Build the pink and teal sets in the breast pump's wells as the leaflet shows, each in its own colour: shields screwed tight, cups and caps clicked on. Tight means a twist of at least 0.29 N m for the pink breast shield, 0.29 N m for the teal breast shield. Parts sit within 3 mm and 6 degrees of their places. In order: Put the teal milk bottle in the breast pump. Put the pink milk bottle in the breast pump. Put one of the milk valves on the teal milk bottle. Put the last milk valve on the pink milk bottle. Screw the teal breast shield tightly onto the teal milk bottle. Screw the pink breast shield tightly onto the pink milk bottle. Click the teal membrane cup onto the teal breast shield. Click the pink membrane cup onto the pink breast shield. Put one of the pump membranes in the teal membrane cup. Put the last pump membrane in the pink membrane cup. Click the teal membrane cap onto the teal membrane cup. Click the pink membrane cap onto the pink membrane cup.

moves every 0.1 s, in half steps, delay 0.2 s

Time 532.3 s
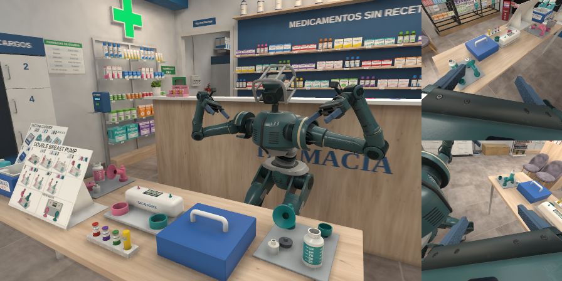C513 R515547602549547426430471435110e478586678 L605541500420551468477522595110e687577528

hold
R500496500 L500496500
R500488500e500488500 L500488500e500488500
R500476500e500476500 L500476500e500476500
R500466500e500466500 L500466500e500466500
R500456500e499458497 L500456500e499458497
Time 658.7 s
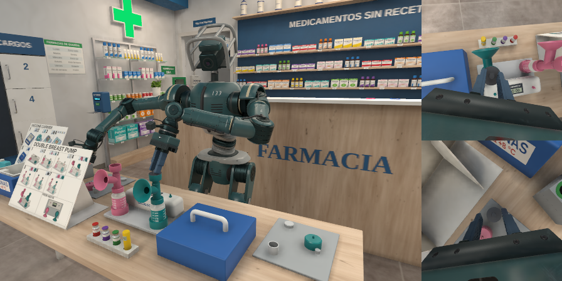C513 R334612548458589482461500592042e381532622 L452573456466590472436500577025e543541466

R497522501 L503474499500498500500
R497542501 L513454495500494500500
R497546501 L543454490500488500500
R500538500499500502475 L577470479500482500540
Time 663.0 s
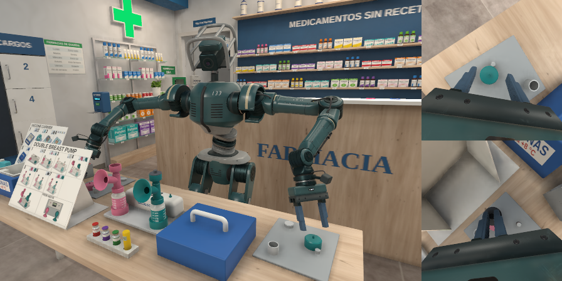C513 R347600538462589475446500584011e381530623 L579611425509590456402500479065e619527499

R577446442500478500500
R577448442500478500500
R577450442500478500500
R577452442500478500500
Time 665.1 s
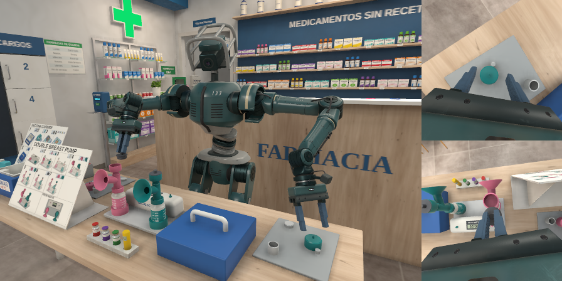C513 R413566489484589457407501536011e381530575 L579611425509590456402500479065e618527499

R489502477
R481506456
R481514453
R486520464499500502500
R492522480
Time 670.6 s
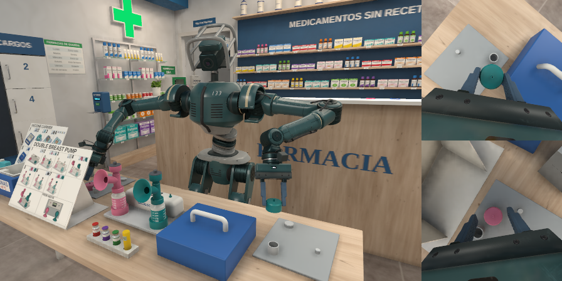C513 R348612544457590488473500596065e380534619 L547594435495589455401501513049e615530494

L403456531500524500500
L400456532500526500500
L400458532500526500500
L400460532502524501500
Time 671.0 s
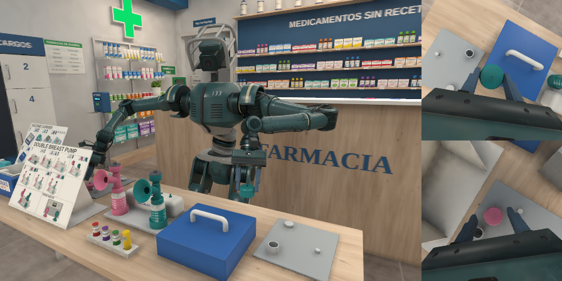C513 R348612544458590488473500596065e380534619 L526584441487589457405500530049e606535485

L400462532502524501500
L402464533500524500500
L399464534499524502500e414500461
L399464534499524502500
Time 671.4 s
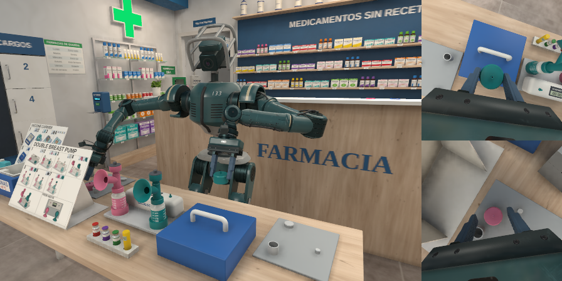C513 R348612544457590488473500596065e380534619 L505576448479590461412500547049e591539475

L399466534500524500500
L398470533502526501500
L398474533500526500500
L402480533499524502500
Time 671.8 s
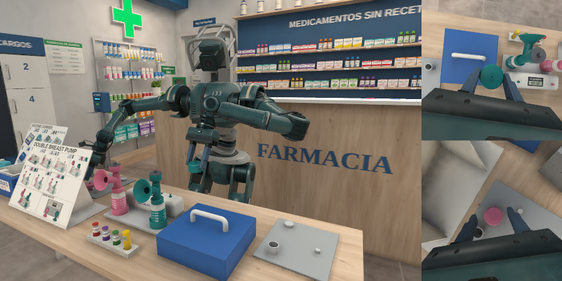C513 R348612544457590488473500596065e380534619 L484568455473590465422500562049e571539467

L419494530499520502500
L441506521500514500500
L469506509500508500500
L489502504
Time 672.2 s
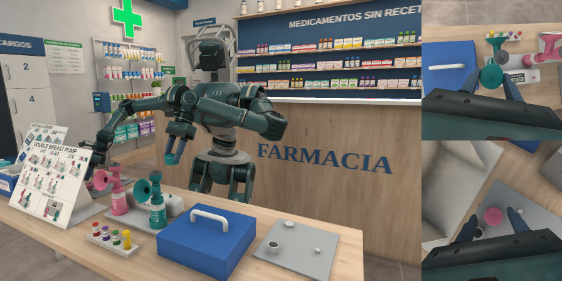C513 R348612544457590488473500596065e380534619 L463565463467590471435500576049e550538465

hold
hold
hold
hold
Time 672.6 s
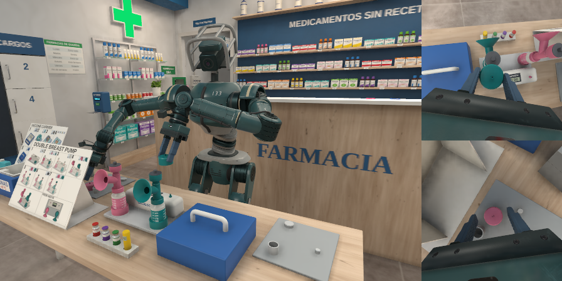C513 R348612544457590488473500596065e380534619 L460565464466590471436500577049e549538465

hold
L493504492490500511500
L485508484482500523500
L484508483478500527500
L483506485478500527500
L483506485476500526500
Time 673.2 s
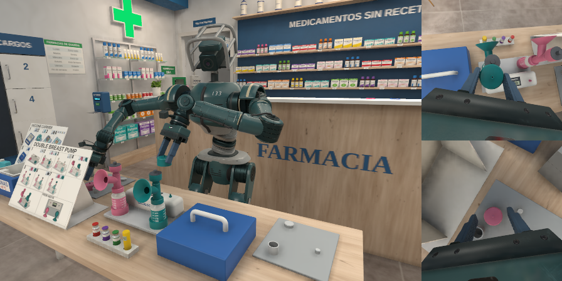C513 R348612544458590488473500596065e380534620 L458566462459585466436500577049e552540465

L485508486479500525500
L489512490488500516500
L495516496495500506500
L497514496
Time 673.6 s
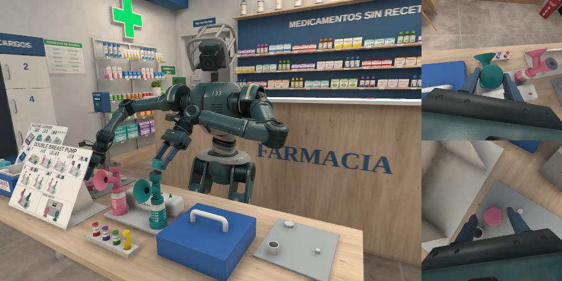C513 R348612544458590488473500596065e380534620 L455567459444569453436500577049e557546467

L496510498
L495504497
L495502496
L494502495501500498500
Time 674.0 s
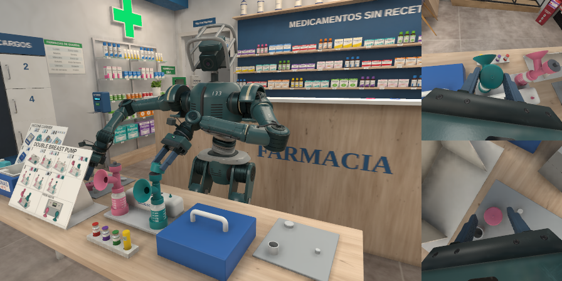C513 R348612544458590488473500596065e380534620 L454570458442566452436500577050e558548467

L494500495504500495500
L495500496506500492500
L495500496511500487500
L497502496514500485500e478478494
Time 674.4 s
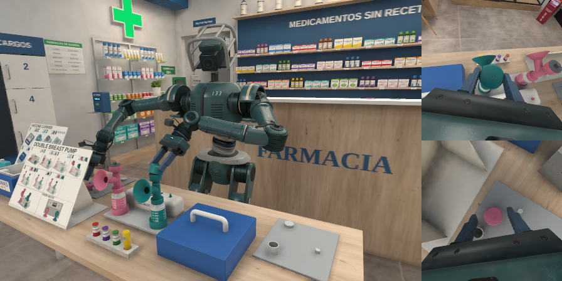C513 R348612544457590488473500596065e380534620 L453571457443568453436500577050e556548467

L496502498516500481500
L498504499517500479500
L497504501517500479500
L498504499515500483500
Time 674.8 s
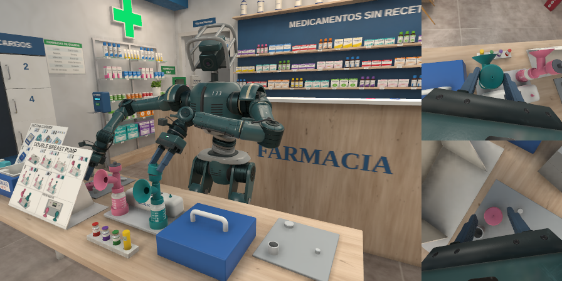C513 R348612544457590488473500596065e380534619 L452571456451577459436500577050e552544466

L500504500514500485500
L500504500511500487500
L500504500506500492500
L502504501
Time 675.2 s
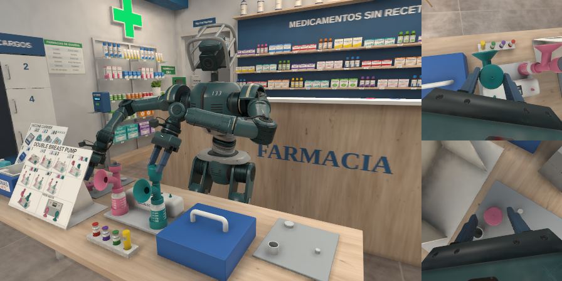C513 R348612544457590488473500596065e380534619 L452572456464588470436500577050e544540466

hold
hold
hold
L500508500500500500490
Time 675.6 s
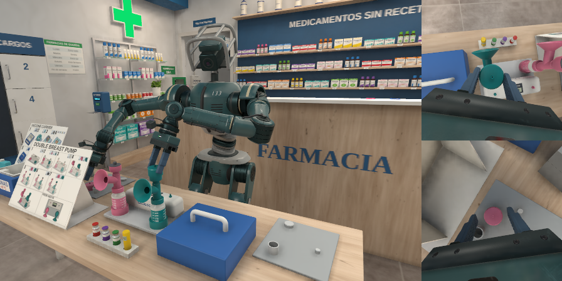C513 R348612544458590488473500596065e380534619 L452572456466589471436500577050e544540466

L500516500
L500520500
L502526501
L503526499
L503524499
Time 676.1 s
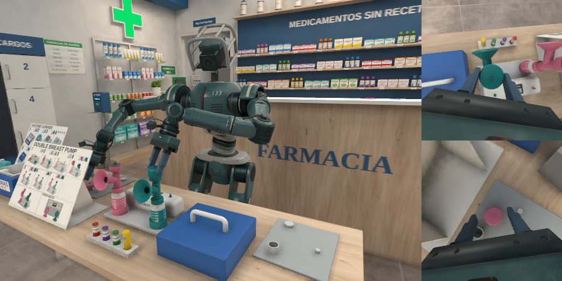C513 R349611544457590488473500596065e380534619 L452573456465589471436500577050e544541466

L502516501
L502504501
L500494500
L500484500
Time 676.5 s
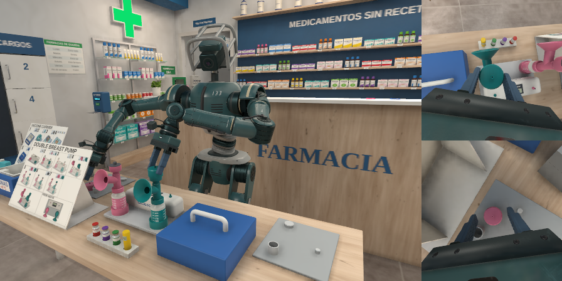C513 R348612544457590488473500596065e380534619 L452573456465589471436500577050e544541466

L502484501
L502492501
hold
hold
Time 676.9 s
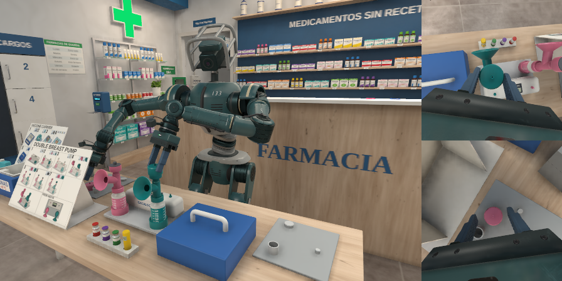C513 R348612544458590488473500596065e380534619 L452571456465589471436500577050e544540466

hold
L500508500
L500516500
L500514500
L502506501
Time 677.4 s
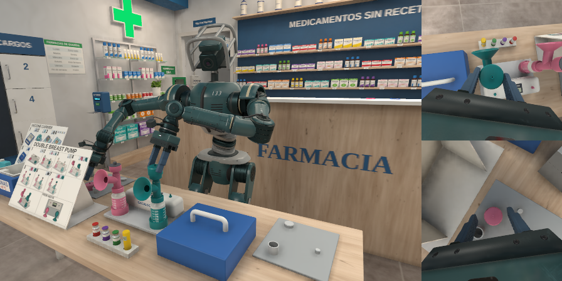C513 R348612544457590488473500596065e380534619 L452572456465589471436500577050e544540466

hold
hold
L500502500501500498514
hold
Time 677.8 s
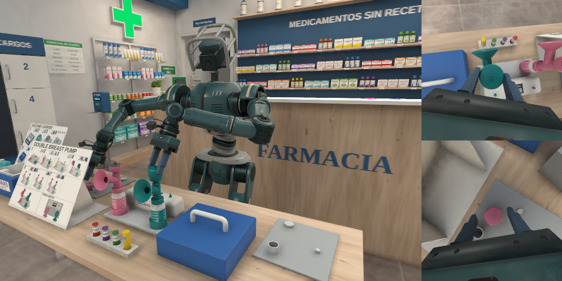C513 R348612544457590488473500596065e380534619 L452573456465589471436500577050e544541466

hold
hold
R500504500 L500494500
R501518498 L500468500
